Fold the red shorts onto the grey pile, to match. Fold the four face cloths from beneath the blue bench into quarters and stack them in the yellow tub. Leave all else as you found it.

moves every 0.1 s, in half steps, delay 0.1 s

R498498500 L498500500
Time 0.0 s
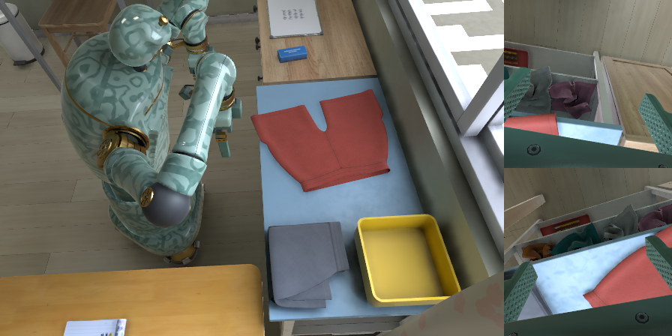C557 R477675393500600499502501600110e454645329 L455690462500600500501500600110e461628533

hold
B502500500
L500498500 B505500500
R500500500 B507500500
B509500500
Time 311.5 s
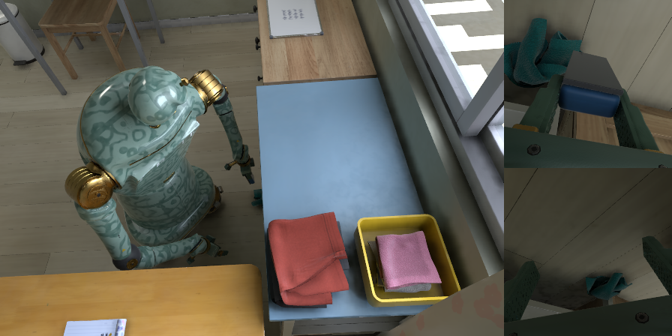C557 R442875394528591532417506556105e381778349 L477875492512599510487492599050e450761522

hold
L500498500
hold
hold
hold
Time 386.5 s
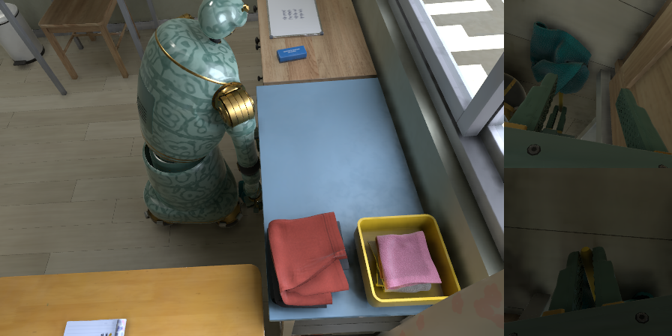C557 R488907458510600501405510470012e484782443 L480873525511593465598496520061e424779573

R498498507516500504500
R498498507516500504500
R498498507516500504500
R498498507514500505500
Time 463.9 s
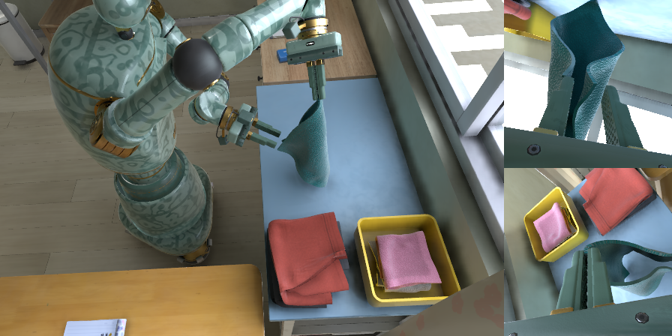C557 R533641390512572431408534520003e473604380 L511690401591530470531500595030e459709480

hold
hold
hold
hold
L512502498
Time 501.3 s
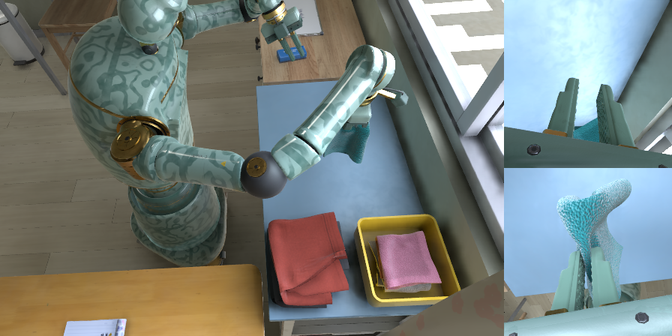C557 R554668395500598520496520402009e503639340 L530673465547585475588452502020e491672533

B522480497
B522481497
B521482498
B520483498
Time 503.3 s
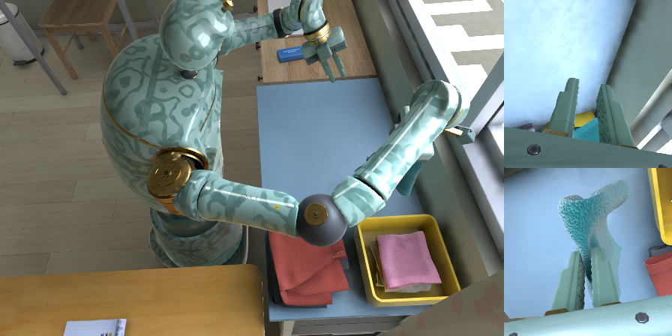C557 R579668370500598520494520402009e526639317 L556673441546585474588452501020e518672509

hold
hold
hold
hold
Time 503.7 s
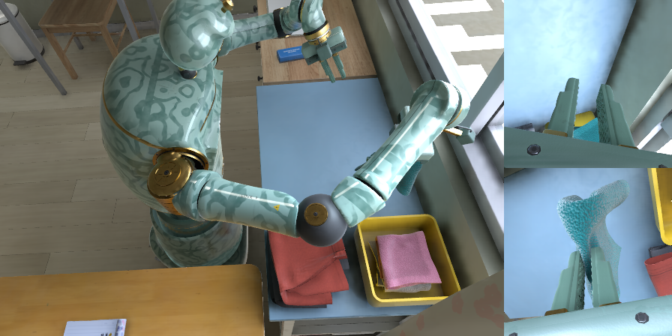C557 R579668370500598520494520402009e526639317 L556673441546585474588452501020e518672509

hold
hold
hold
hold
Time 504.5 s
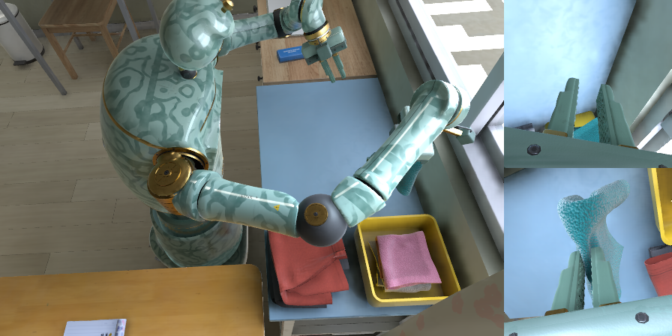C557 R579668370500598520494520402009e526639317 L556673441546585474588452501020e518672509

hold
hold
hold
hold
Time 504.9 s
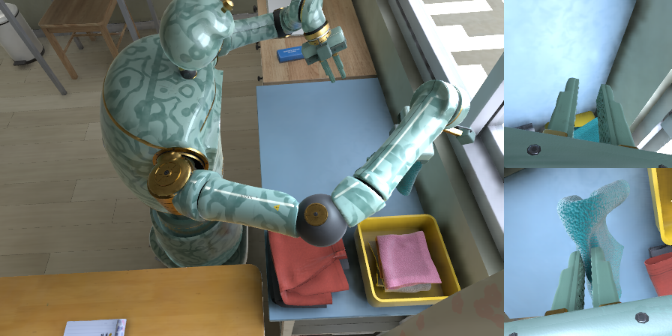C557 R579668370500598520494520402009e526639317 L556673441546585474588452501020e518672509

hold
hold
hold
hold
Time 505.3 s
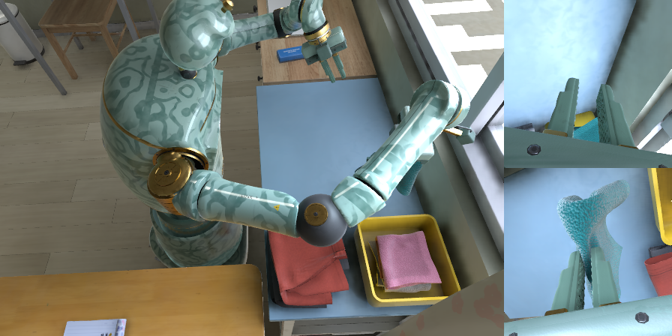C557 R579668370500598520494520402009e526639317 L556673441546585474588452501020e518672509

hold
hold
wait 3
R502510486508498500500
R506524472518494500500
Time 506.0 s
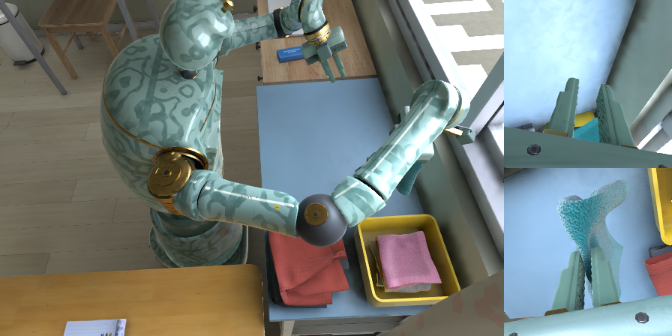C557 R579668370500598520495520402009e526639317 L556673441546585474588452501020e518672509

R508532464524494498500
R508530466524494498500
R506528468522494500500
R506528466522494500500
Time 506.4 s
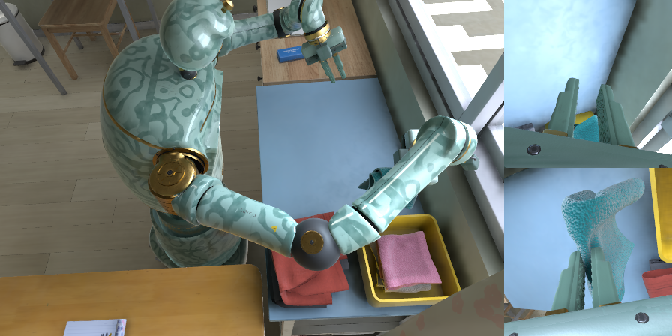C557 R581674363500593536499536407009e524648309 L556673441546585474588452501020e518672509

R506530466522494498500
R506528466522494498500
R504520470518496500500
R504512472516498500500
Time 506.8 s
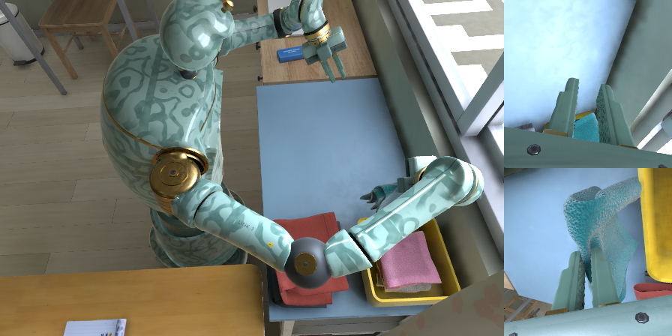C557 R583681356498587549503549413009e521656303 L556673441546585474588452501020e518672509

R502510474514498500500
R502510472514500500500
R502510474514500500500
R502510474514500500500
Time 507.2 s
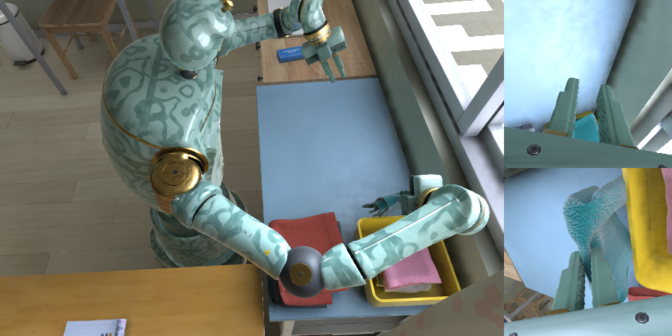C557 R584683350498581558503558419008e519660300 L556673441546585474588452501020e518672509

R502510474514500502500
R502508472514500502500
R500506472510500500500
R500504470508500500500
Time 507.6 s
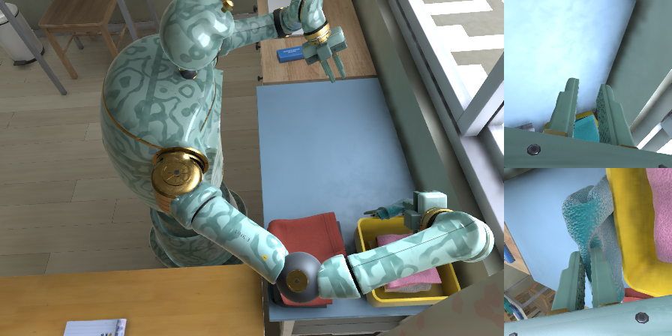C557 R584685345497575566503566425008e518663298 L556673441546585474588452501020e518672509

R500502468506500500500
R498502468506500500500
R498504468504500500500
R500504468504500500500
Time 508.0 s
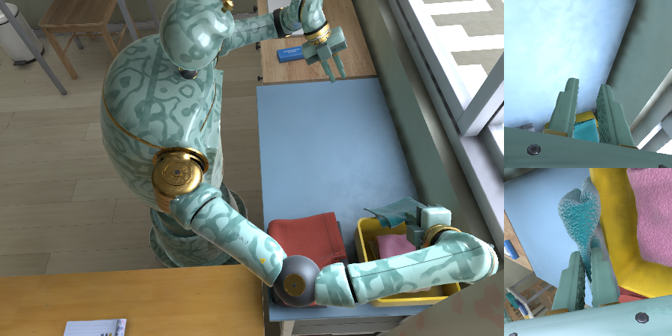C557 R585686338497572569503569428008e516664297 L556673441546585474588452501020e518672509

R500502472500500500500
R500502476496500500500
R500502476492500500500
R498502476492500500500
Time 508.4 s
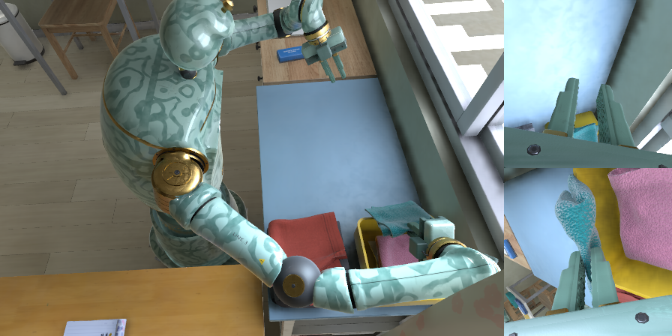C557 R585687332497573568503569427008e516663297 L556673441546585474588452501020e518672509

R498502476492500498500
R500502478494500498500
R500500486496500500500
hold
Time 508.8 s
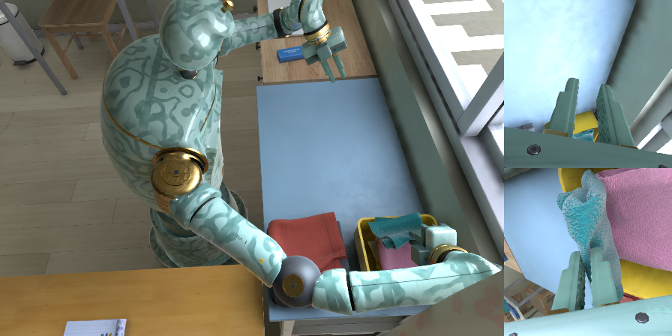C557 R585687327498576565503565424008e516662296 L556673441546585474588452501020e518672509

R498498500498500500500
hold
hold
hold
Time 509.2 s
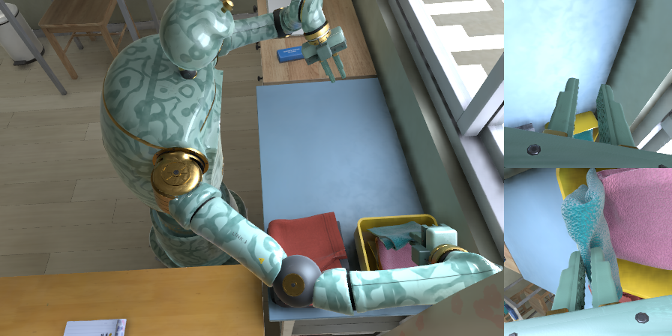C557 R585687327497577564503564423008e516662296 L556673441546585474588452501020e518672509

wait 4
R500504488494500500500
R502510476490500500500
R502514472486500500500
R502514472484500498500
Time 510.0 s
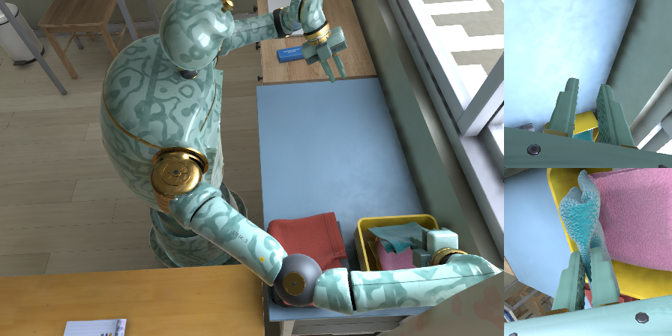C557 R585689324497579561503561421008e516661297 L556673441546585474588452501020e518672509

R500512476484500498500
R500514480486500498500
R500516482486500500500
R500516482486500500500
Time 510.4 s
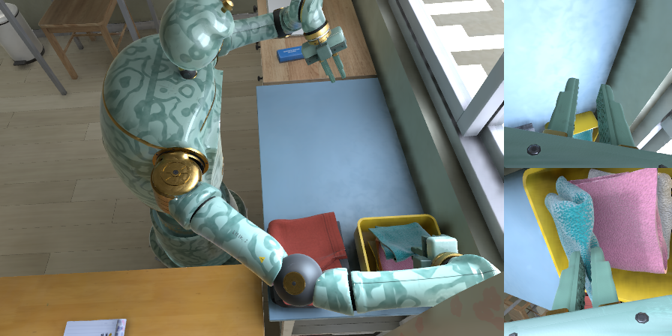C557 R586692320498585552503552415008e516661297 L556673441546585474588452501020e518672509

R500514482484500500500
R500514482484500500500
R500516484484500498500
R502516484482500498500
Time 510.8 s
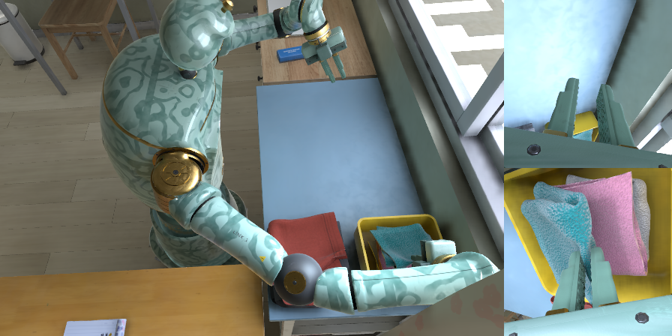C557 R586696316498590543503543410008e517661297 L556673441546585474588452501020e518672509

R500518484482500500500e500496498
R500516486482498500500
R500514488484500498500
R500510490486500498500
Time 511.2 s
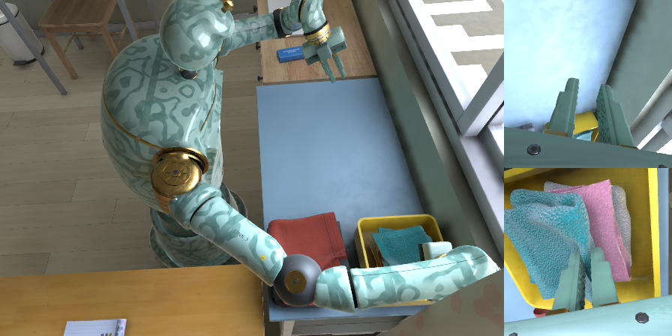C557 R587700313499595531504531405008e516661297 L556673441546585474588452501020e518672509

R498510492488500500500
R498508496490500500500
hold
R500500498
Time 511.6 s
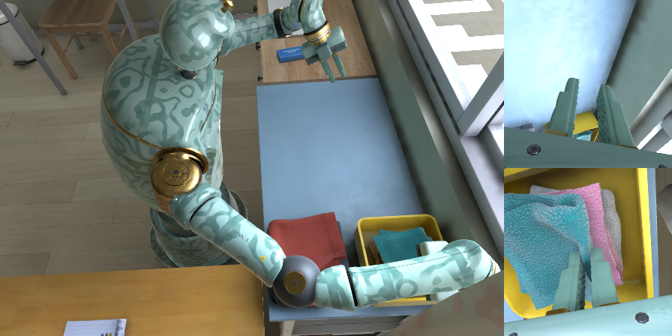C557 R587702312499597524504524403008e516662296 L556673441546585474588452501020e518672509

hold
hold
R498498500498500500500
hold
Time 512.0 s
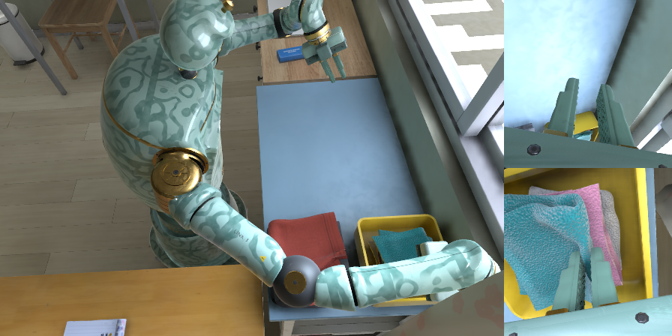C557 R587702311499597524504524403008e516662296 L556673441546585474588452501020e518672509

hold
R498504498498500500500
R498506498496500500500
hold
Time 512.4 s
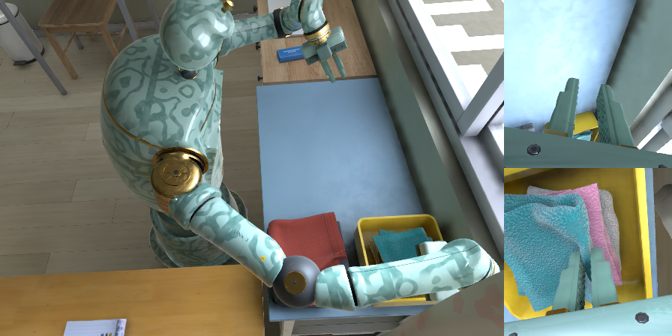C557 R587703311499597523504523403008e516662296 L556673441546585474588452501020e518672509

R500500500
hold
hold
R498498498500500500518
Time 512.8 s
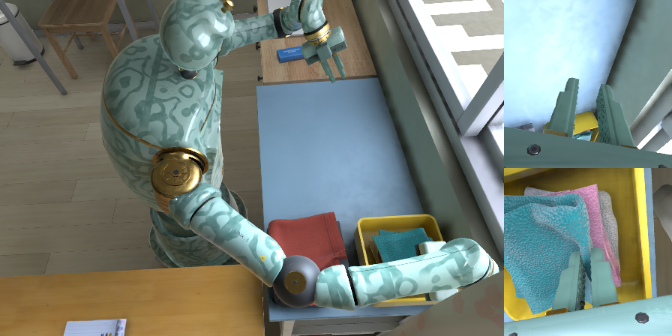C557 R587703311499598522504522403008e516662296 L556673441546585474588452501020e518672509

R498496498
R498494496
R500492496
R500484494
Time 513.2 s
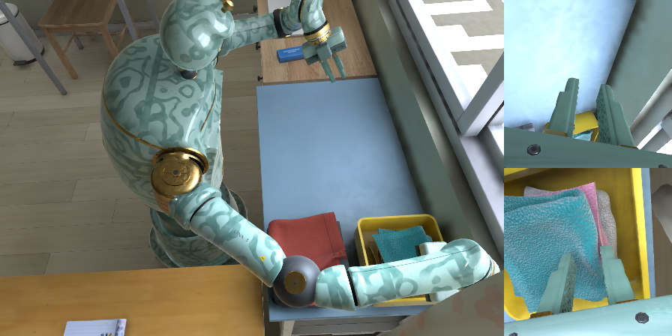C557 R587702311499598522504522403026e516662296 L556673441546585474588452501020e518672509

R500474494
R498470494
R498470494
R494460498
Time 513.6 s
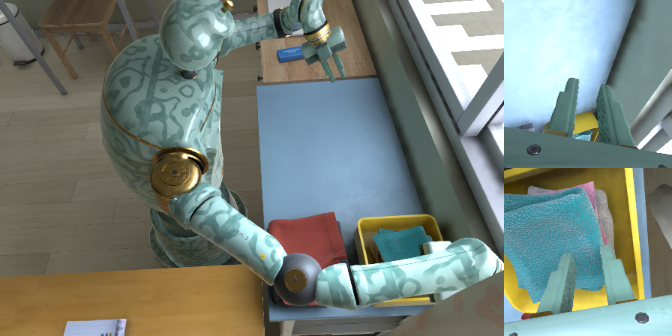C557 R587698309499598522504522403026e517659297 L556673441546585474588452501020e518672509

R490450504498500500500
R486442506
R486442506498500500500
R486442506498500500500
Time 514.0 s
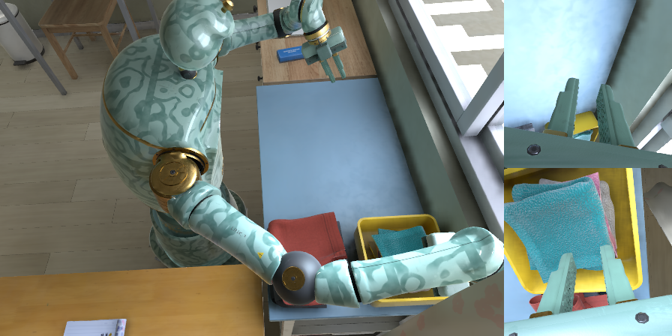C557 R585687310499598521504521402026e516655296 L556673441546585474588452501020e518672509

R486446508
R490466506
R496486502
hold
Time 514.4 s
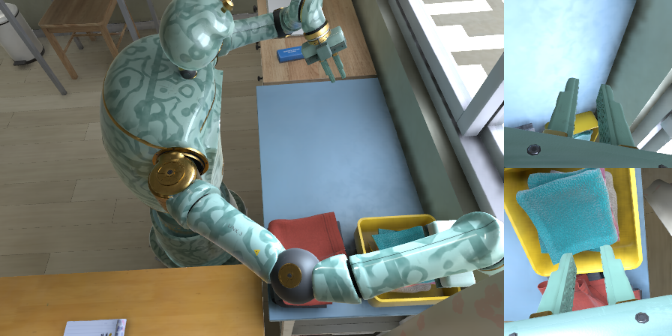C557 R583679311499598520504520402026e515649295 L556673441546585474588452501020e518672509

hold
R482500528496500496500
R466502556494502490500
R456502568492502490500
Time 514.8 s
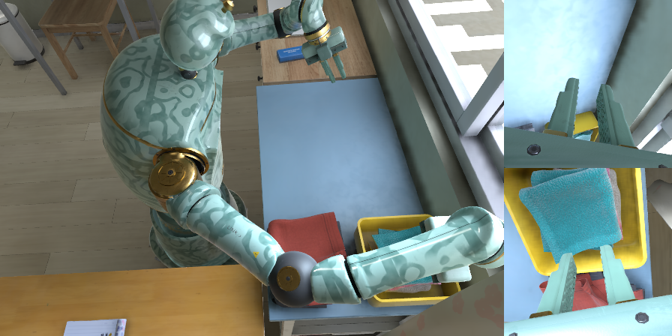C557 R581679315501598518504518402026e514650294 L556673441546585474588452501020e518672509

R454502568494502490500
R454502568494502490500
R456502568494502490500
R456502570494502490500
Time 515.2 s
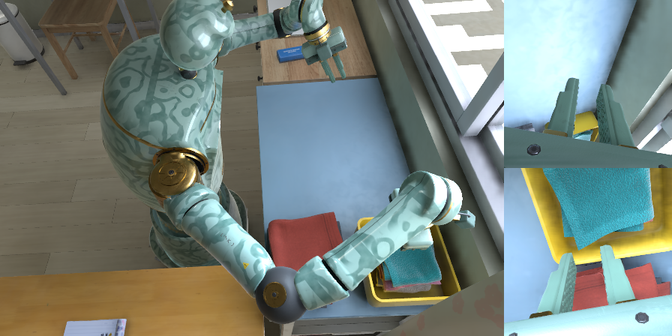C557 R571679329509599513504513401026e509652288 L556673441546585474588452501020e518672509

R456504570496502490500
R454514568496502492500
R452526566496502492500
R452532564494502492500
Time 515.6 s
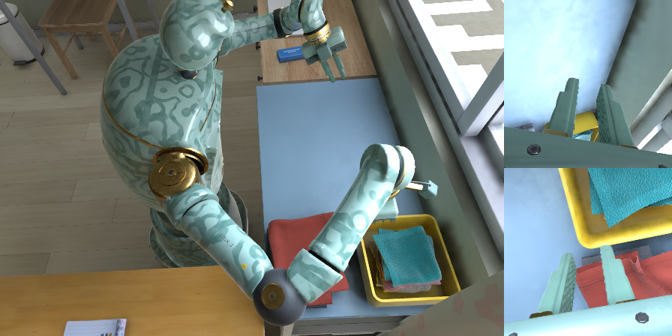C557 R562682343516598509503508400026e508652287 L556673441546585474588452501020e518672509

R452532564494502492500
R452530564496502492500
R450532564496502492500
R452532564496502492500
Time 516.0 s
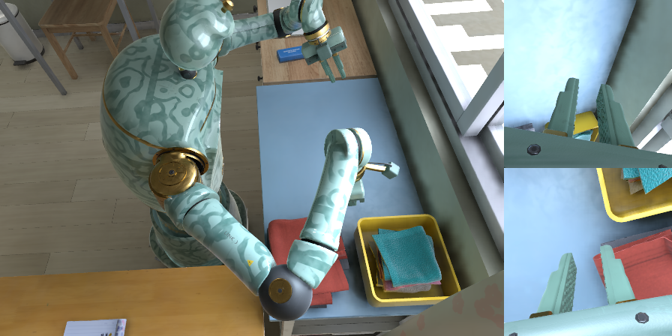C557 R552689356523597505501505400026e510653289 L556673441546585474588452501020e518672509

R452532564494502492500
R452532564494502492500
R454530560496500492500
R470518538498500496500
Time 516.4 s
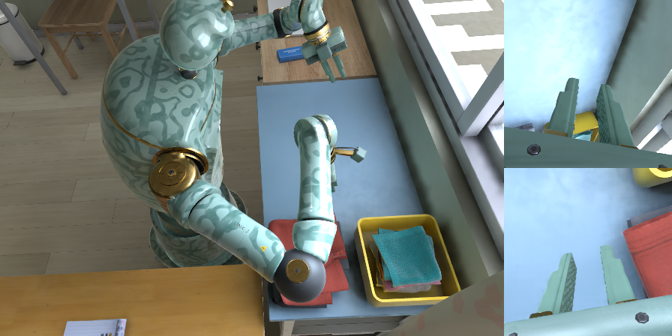C557 R542696369528596500500500400026e517653297 L556673441546585474588452501020e518672509

R488506514
hold
hold
hold
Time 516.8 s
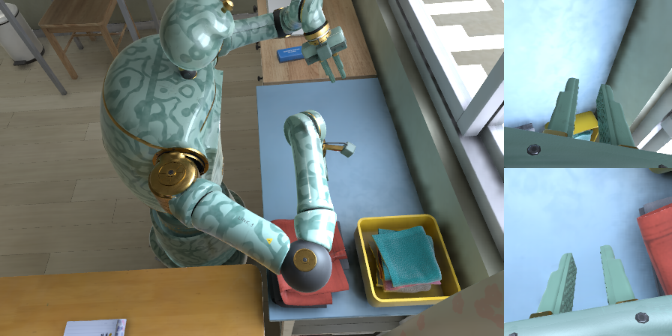C557 R540698372529596500500500400026e520653301 L556673441546585474588452501020e518672509

B494503497
B484508491
B472514484
R494494502500500498500 B462520479
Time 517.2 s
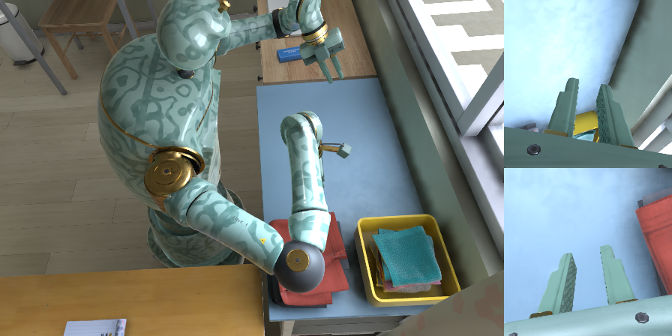C557 R535698372529596500498500400026e516653301 L553673441545585473588453499020e516672510

B454524474
B449528470
B445530468
B443531467
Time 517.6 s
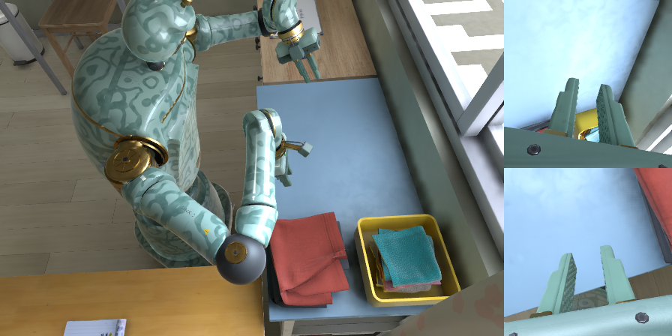C557 R513697375529596497491500400026e490653304 L535673442543585470588452492020e506672513

B444529468
R498500500 B448527471
B455524475
B463520479
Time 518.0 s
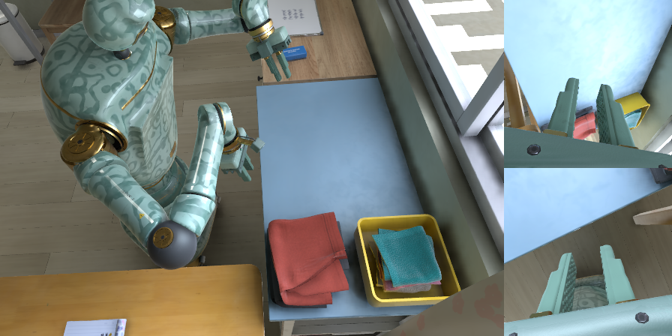C557 R487697379529595495482500402026e458653311 L515673444541585466586452485020e492672517

B474514484
B485508491
hold
hold
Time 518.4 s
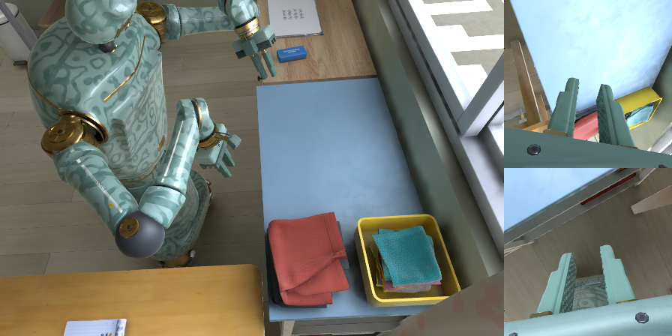C557 R476697382529595494478500402026e442653316 L507672446539585464586452481020e486672520

hold
hold
hold
hold
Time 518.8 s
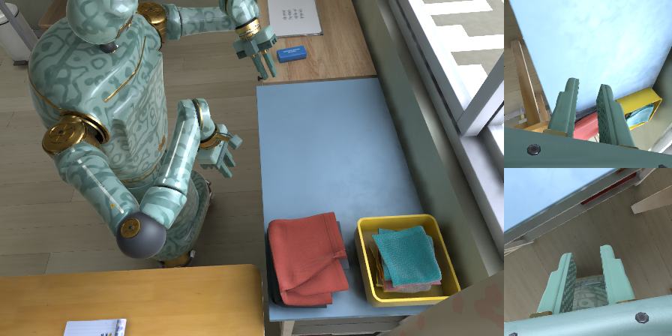C557 R477697382529596494478500402026e442653317 L508673446539585464586452481020e486672521

hold
R500530500500500498540
R500562498499500494500
R501580496498500492500
R501578496498500492500
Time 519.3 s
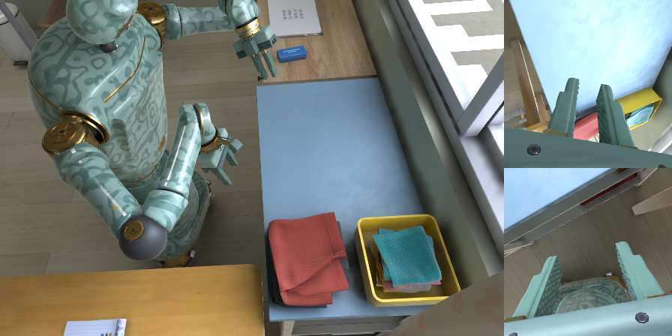C557 R477704382530595493478500402066e441658316 L508673446539585464586452481020e486672521

R500578498498500492500
R500578498498500492500
R502578498498498492500
R502576498498500492500
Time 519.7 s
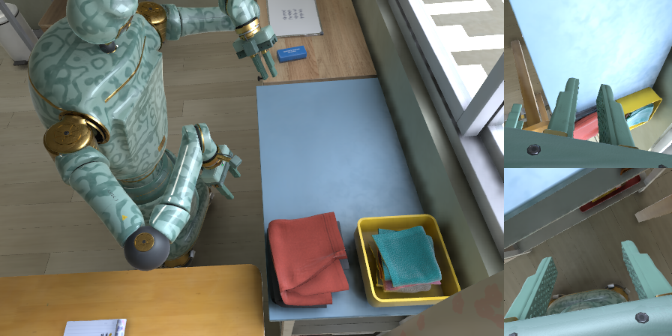C557 R478720381535593492478500403066e439671316 L508673446539585464586452481020e486672521

R507574492495502485500
R513572485493504477500
R517572482492506473500
R516572480492506473500
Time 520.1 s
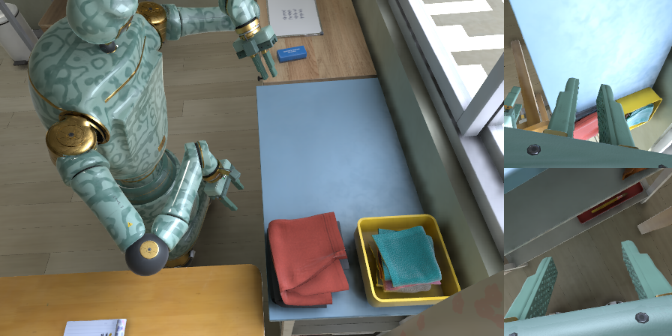C557 R479736380544589489476500403066e434683317 L508673446539585464586452481020e486672521

R515572482492506473500
R516570480492506471500
R517568482494506471500
R515564482494506473500
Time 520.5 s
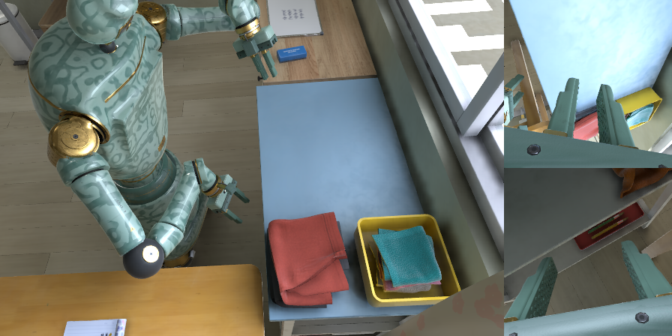C557 R483751376559578482471499404066e429693319 L508673446539585464586452481020e486672521

R508540488496504482500
R503514495
hold
hold
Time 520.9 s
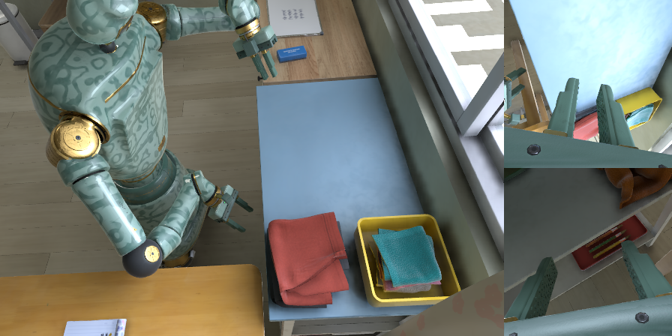C557 R485760374568570478468500405066e426699321 L508673446539585464586452481020e486672521

hold
hold
R500498500
R502498500
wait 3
R512514479495504489500
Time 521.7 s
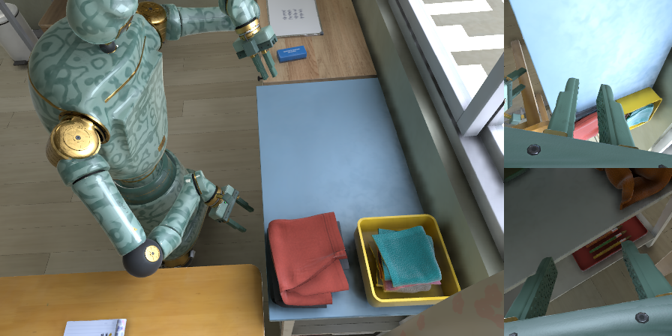C557 R486760373568570478468500405066e426699321 L508673446539585464586452481020e486672521

R523530458491508479500
R530540448488510474500
R532538448488510474500
R530536448490508474500
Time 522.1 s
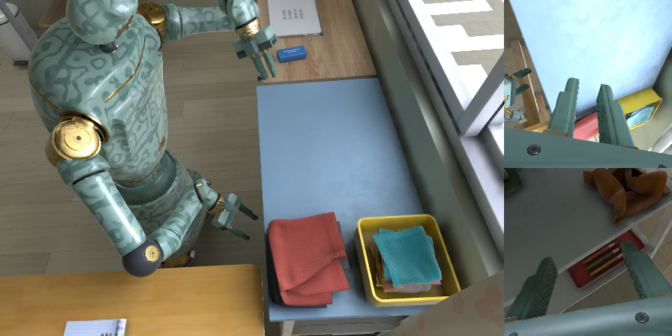C557 R490765367574560471464499407066e425701322 L508673446539585464586452481020e486672521

R530536448490508474500
R530536448490510474500
R526534451490510475500
R516520470492506483500
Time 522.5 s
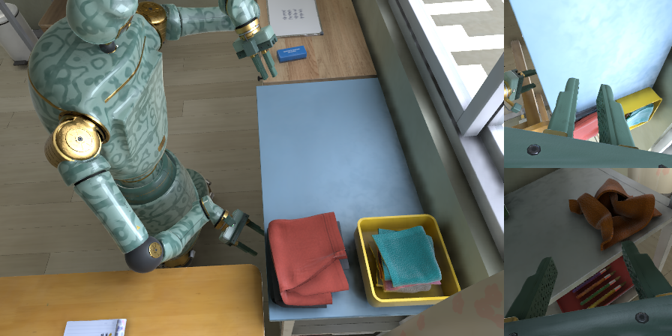C557 R496773356581543461457500410066e424706326 L508673446539585464586452481020e486672521

hold
hold
R500498500
R502502500
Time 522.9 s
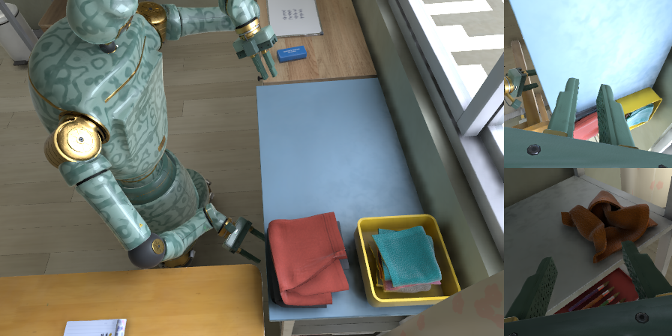C557 R499776352583536458455500411066e424709329 L508673446539585464586452481020e486672521

R511520495503500503500
R519540492504500507500
R525550490506500509500
R525552490506500511500e527504529
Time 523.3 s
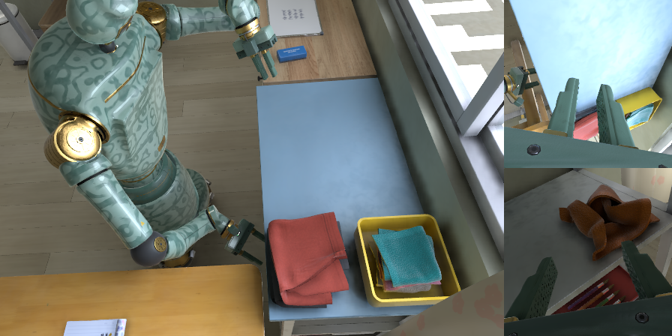C557 R501780351582539458455500411066e425709331 L508673446539585464586452481020e486672521

R525550490506500511500
R521546491504500509500
R511530495504500507500
R504510499
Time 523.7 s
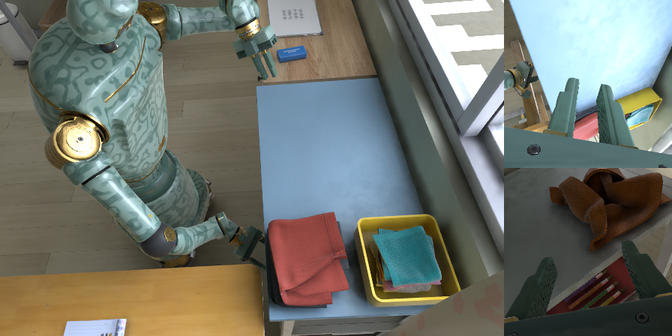C557 R506791349579546460455500411066e430711338 L508673446539585464586452481020e486672521

hold
hold
R498500500533520482492
R498500500568540465500
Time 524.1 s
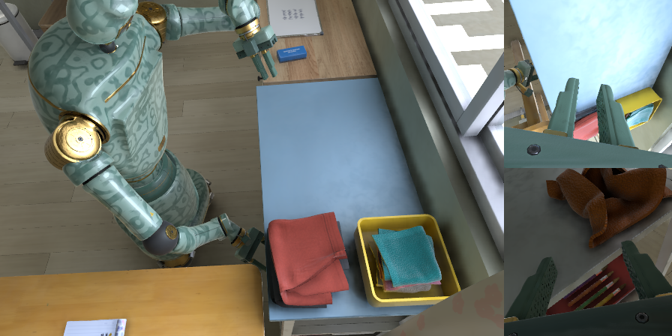C557 R506793349579547460455500411066e431711338 L508673446539585464586452481020e486672521

R496502501585550457492
R498500500586552454500e476518501
R498500500586552454492
R498500500584550455500
